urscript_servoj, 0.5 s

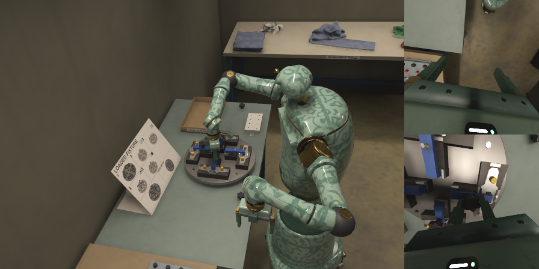R joints 112 23 -111 100 -106 86 -137, 476 -82 949, 1 0 -100, -9 100 0, 35. L joints 132 94 -107 121 -133 133 -131, 341 451 1045, 0 0 -100, -94 34 0, 110. Torso joints 301. Base. Camera 453 1275 2126, 4 -79 -61, -100 1 -9
servoj([1.9536, 0.4003, -1.9374, 1.7428, -1.8452, 1.5083, -2.3882]) # right
rq_move(175) # right
servoj([2.3086, 1.6488, -1.8721, 2.1163, -2.3152, 2.3185, -2.2862]) # left
rq_move(0) # left
set_torso([0.301])
set_base([0.000, 0.000, 0.0000])

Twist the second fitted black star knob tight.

servoj([1.9185, 0.4133, -1.8918, 1.7384, -1.8854, 1.5516, -1.7754]) # right
rq_move(198) # right
servoj([2.3086, 1.6485, -1.8723, 2.1166, -2.3149, 2.3182, -2.2854]) # left
